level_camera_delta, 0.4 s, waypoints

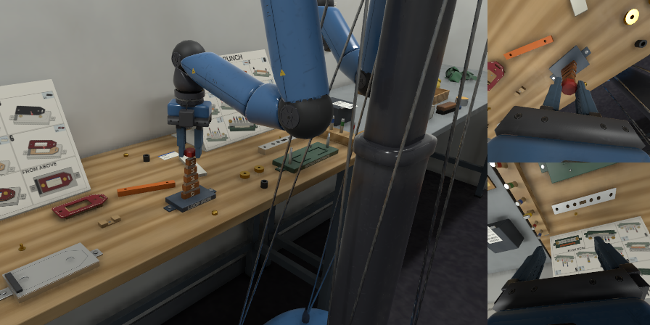R 199 302 1371, -16 97 19, -75 0 -67, 94. L -113 403 927, 0 100 0, 100 0 -8, 29. Base. Camera 1380, 2 42 91, 100 -4 0

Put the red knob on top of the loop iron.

R500500500 L501500499500608500495 B500500500
